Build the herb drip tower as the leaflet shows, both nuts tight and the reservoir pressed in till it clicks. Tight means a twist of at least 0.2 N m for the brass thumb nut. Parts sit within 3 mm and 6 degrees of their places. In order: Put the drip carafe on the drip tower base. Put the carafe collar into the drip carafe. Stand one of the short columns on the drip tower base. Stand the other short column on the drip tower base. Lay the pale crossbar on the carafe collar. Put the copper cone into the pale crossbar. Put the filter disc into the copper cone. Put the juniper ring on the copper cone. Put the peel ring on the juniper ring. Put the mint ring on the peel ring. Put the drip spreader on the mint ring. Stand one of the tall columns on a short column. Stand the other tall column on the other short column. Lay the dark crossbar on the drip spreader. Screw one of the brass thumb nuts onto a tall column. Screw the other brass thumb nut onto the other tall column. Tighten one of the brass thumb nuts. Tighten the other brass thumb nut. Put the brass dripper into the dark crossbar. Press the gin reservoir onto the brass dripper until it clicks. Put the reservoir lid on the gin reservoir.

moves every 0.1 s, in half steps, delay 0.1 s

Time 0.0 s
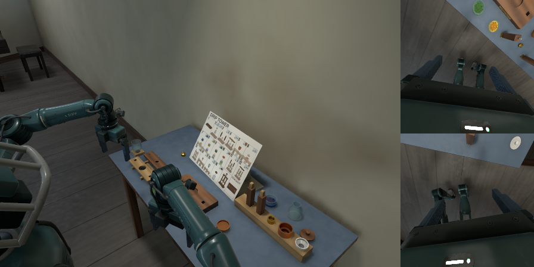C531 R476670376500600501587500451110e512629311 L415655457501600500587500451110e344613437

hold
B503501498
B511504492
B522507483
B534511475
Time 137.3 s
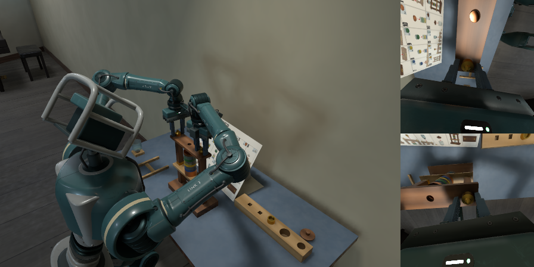C531 R496659467500600500579500438035e521623398 L471660504500600500421500439035e397602515

R500500500500472500500
R500500500 L500500500500496500500
R500500500500500500479 L500500500500500500478
hold
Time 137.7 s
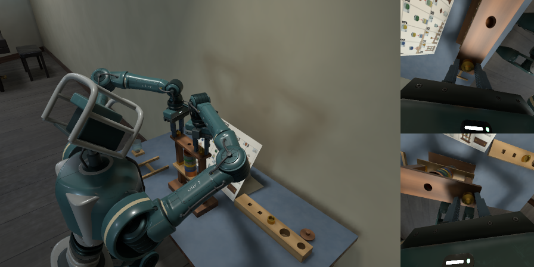C531 R496659467500600500590500457032e521622398 L471660503500600500436500423035e397599513

hold
L500500500
R500502500
R500506500 L500504500
R500508500500508500500 L500508500500508500500
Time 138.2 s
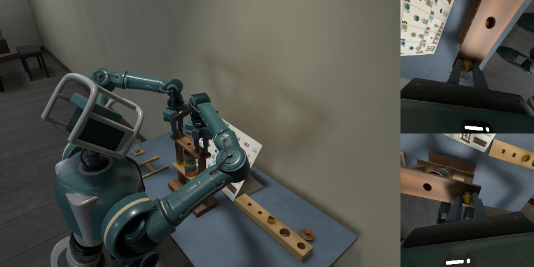C531 R496659467500600500590500457026e521622398 L471660503500600500436500423025e397599513

R500510500500546500500 L500508500500548500500
R501510501500588500500 L500508500499590501500
R501510501500612500500e492480494 L501508501499612501500
R501510501500618500500e490476492 L501508501499616501500
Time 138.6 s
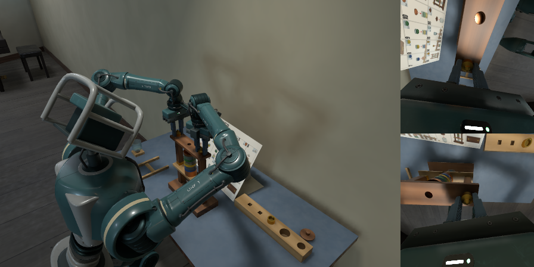C531 R496659467500600501573500431026e521621397 L471660503500600500415500447025e397602515

R500508500500618500500e490476492 L500508500499618501500
R500508500499618501500e490478492 L500508500500618500500
R501508499499618501500e489478494 L501508501500618500500
R501508499499618501500e487476495 L501508501499618501500
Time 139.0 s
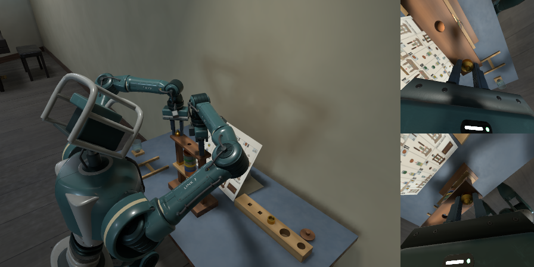C531 R496659467500600501498501400026e519616395 L471660503500600500404500526025e398608519

R501508499500618500500e486474494 L501508501499618501500
R501508499499618499500e485474495 L500508500499618501500
R501508499497618500500e483474496 L500508500499618501500
R503508500499618501500e482474495 L501508501499618501500
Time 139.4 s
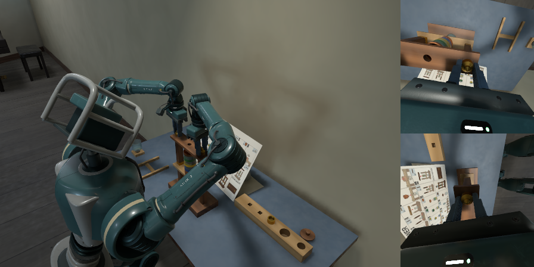C531 R496660467500600501425501434026e516610394 L471660503500600500455500589025e399613522

R501508499500618500500e479474495 L501508501499618501500
R501506499500618500500e479472495 L501508501499618501500
R501506499500618500500 L501508501497618500500
R503506500500618500500 L500508500497618500500
